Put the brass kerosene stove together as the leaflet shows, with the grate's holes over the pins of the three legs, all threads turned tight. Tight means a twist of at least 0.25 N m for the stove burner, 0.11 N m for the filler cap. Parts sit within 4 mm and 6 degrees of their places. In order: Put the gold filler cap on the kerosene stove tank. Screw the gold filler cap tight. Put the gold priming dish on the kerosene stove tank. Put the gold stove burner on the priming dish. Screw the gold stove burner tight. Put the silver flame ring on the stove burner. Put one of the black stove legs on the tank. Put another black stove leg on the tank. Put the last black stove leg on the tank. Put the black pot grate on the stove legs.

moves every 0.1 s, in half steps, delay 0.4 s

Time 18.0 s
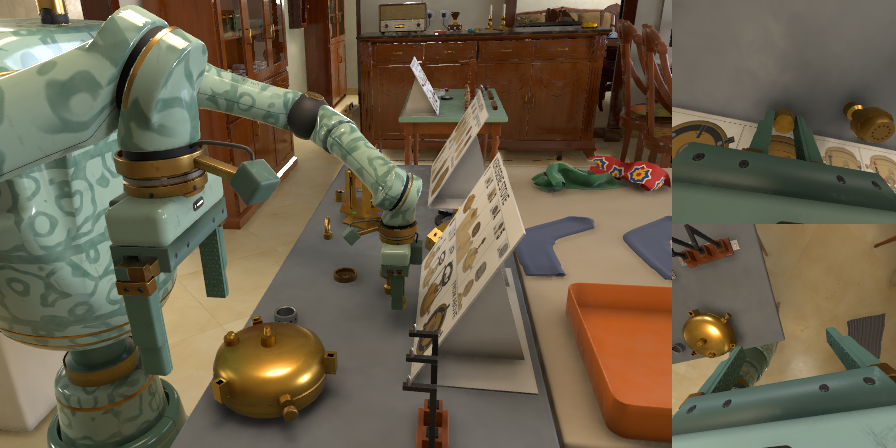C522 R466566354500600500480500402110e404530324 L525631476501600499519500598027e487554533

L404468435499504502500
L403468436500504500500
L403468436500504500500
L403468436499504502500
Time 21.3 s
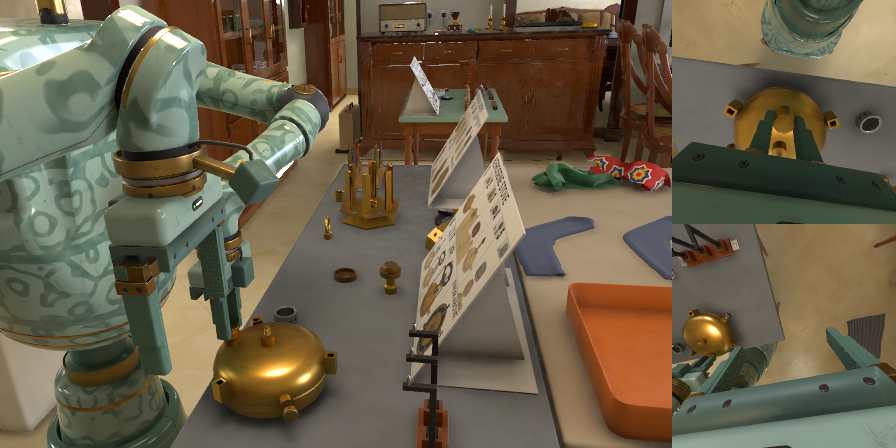C522 R466566354500600500480500402110e404530324 L457618433500600500529500596027e487546497

L503500499500506500500
L503500499501542498500
L503500499501582498500
L503500499500604500500
L501500498500608500500
L501500498499608497500
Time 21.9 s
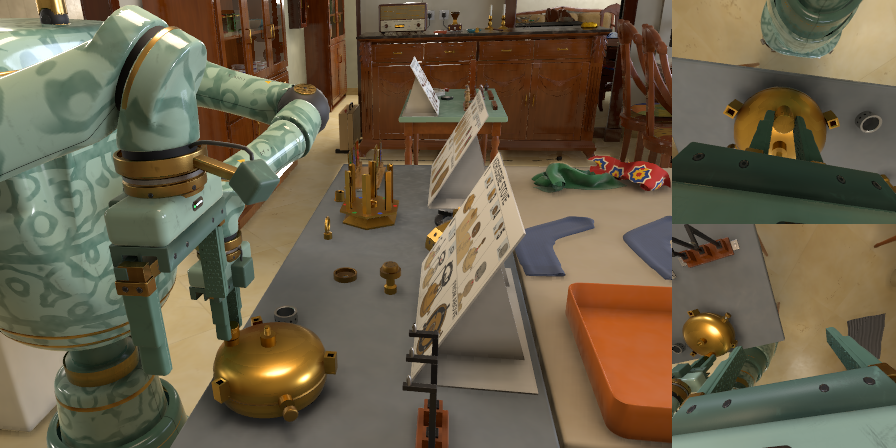C522 R466566354500600500480500402110e404530324 L457618433500600500530500595027e487546497

L501500498498610499500
L501500498500610500500
L501500498501610498500
L501500498500608500500
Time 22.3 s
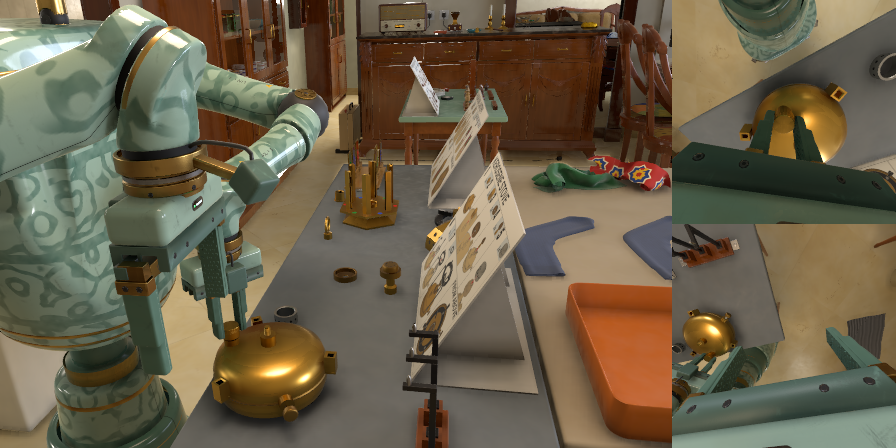C522 R466566354500600500480500402110e404530324 L457618433499600500584501554027e486549498

L501500498498608499500
L501500498498610499500
L501500498500610500500
L500500500500608500500
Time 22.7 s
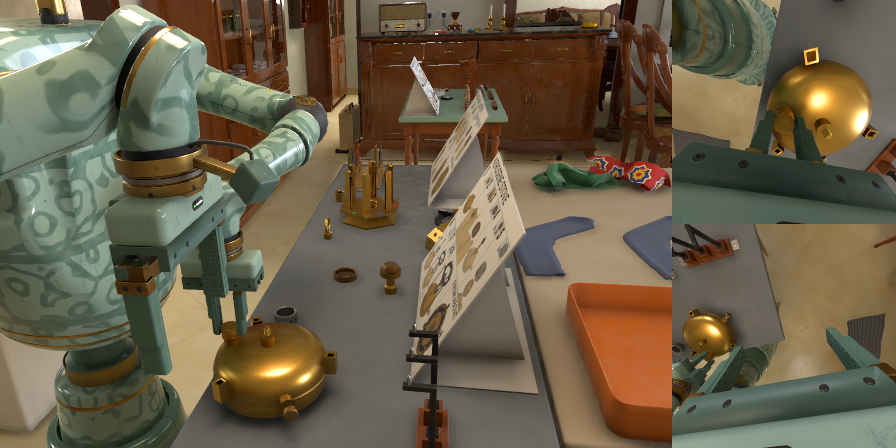C522 R466566354500600500480500402110e404530324 L457618434499600500597501476027e486551499

L500500500498610499500
L500500500498608499500
L500500500500608500500
L500500500501608498500
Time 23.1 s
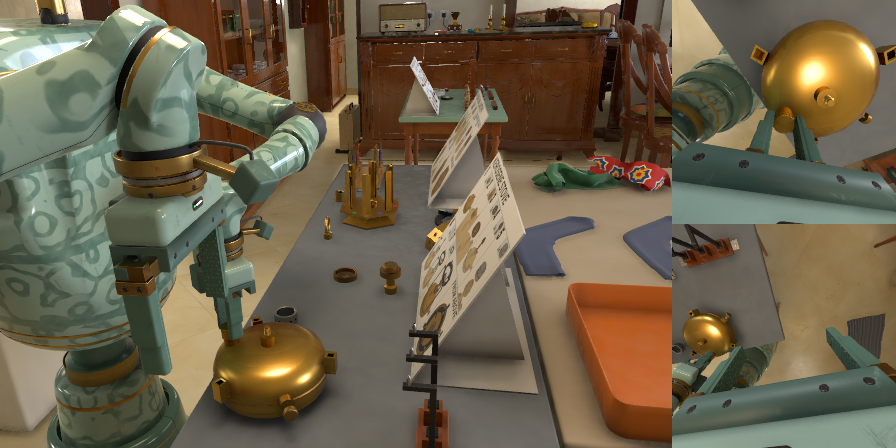C522 R466566354500600500480500402110e404530324 L457618433499600500550501413027e485554499

L500500500498608499500
L500500500500608500500
L500500500500608500500
L500500500500608500500
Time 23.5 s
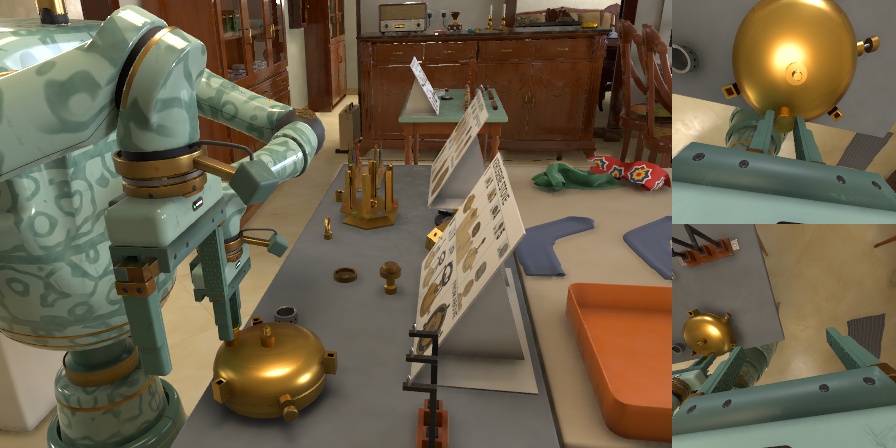C522 R466566354500600500480500402110e404530324 L457618433499600501471500404027e484557500

L500500500500608500500
L500502500500608500500
L500502500498608499500
L500500500498608499500
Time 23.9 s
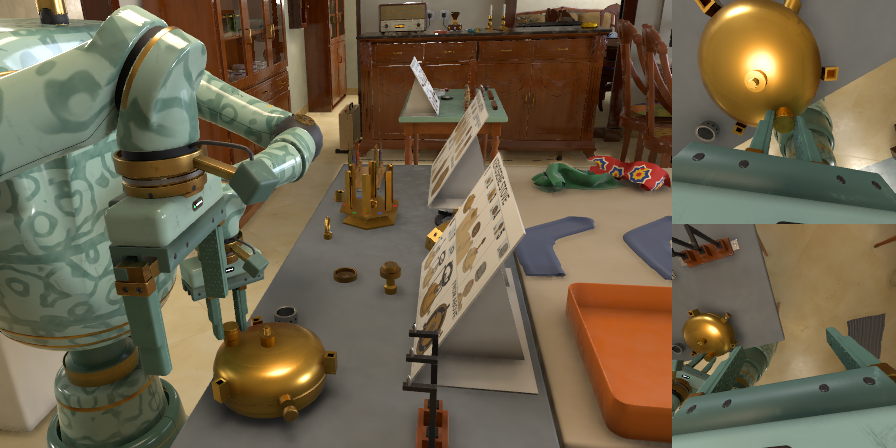C522 R466566354500600500480500402110e404530324 L457618433500600501411500454027e483560500

L502500501501604498500
L502500501501568498500
hold
L502500501500504500500
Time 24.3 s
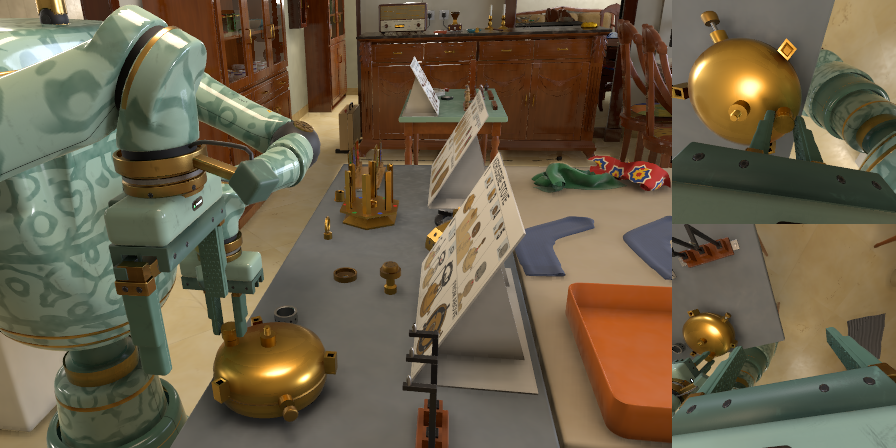C522 R466566354500600500480500402110e404530324 L457618433500600500405500533027e481563501

hold
hold
L502500501500498500515
hold
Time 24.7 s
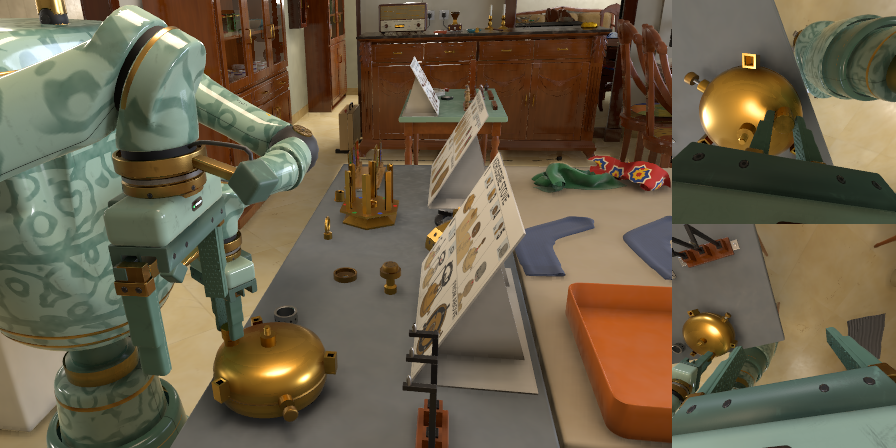C522 R466566354500600500480500402110e404530324 L457618433500600500433500574027e481565501

L500500500
hold
L498500499500496500500
L500500500500462500500
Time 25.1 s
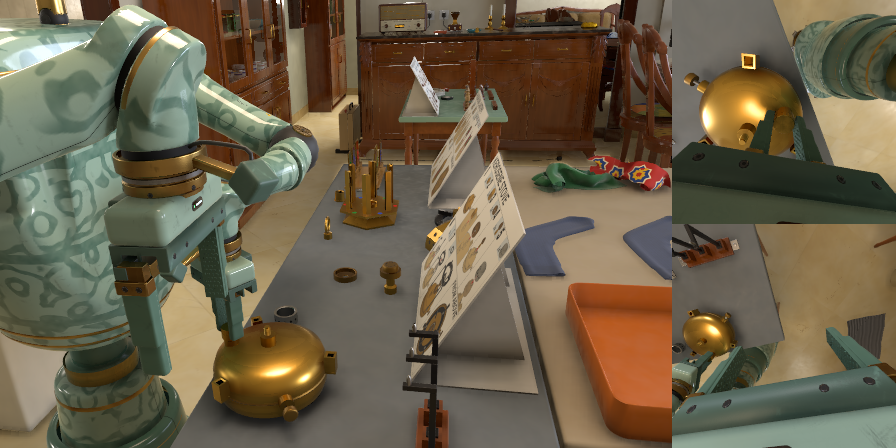C522 R466566354500600500480500402110e404530324 L457618433500600500433500575038e481565501

L499500502498422499500
L499498502498402499500
L499498502500398500500
L498500499500400500500
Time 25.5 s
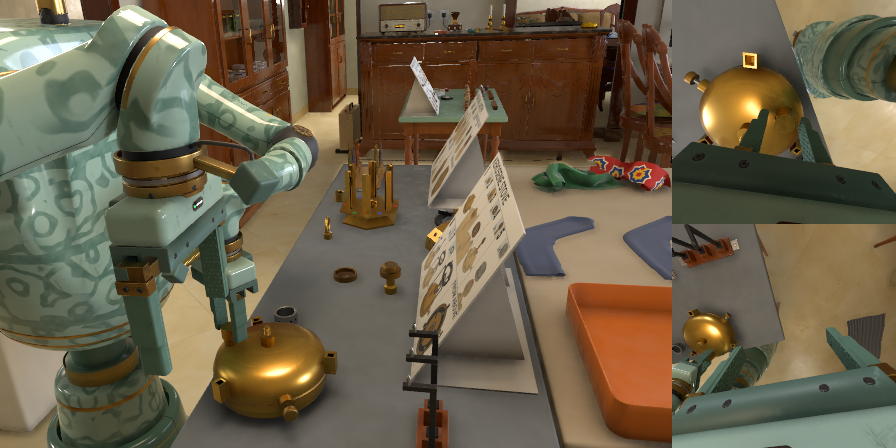C522 R466566354500600500480500402110e404530324 L457618433500600500432500574042e481565501

L500500500500398500500
L500498500499398502500
L499498502499400502500
L499500502500400500500
